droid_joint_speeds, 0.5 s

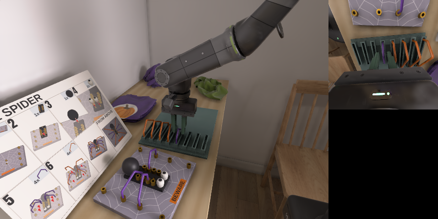R joints 14 36 83 0 61 -103, 533 -187 71, 0 0 -100, 100 -1 0, 22. Torso joints 357. Base. Camera 392 351 459, 30 -82 -48, -94 -33 -2

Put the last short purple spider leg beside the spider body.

[0.00, -0.01, 0.01, 0.00, -0.02, 0.00, 1.00, 0.000, 0.000, 0.000, 0.000]
